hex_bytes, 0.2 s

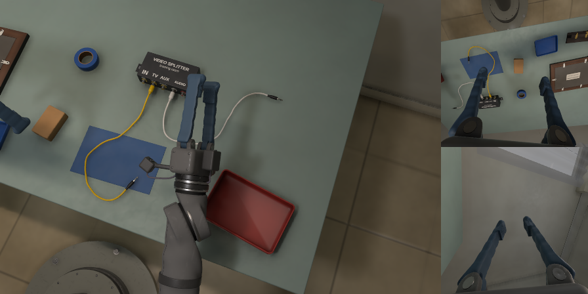R -47 654 338, 13 -29 95, -40 -89 -21, 43. L -436 664 312, 0 100 0, -79 0 62, 124. Camera 893, -2 95 32, 100 3 0

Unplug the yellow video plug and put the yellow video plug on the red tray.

9F17F689C8DE9DA6C6B62800801800800800800000
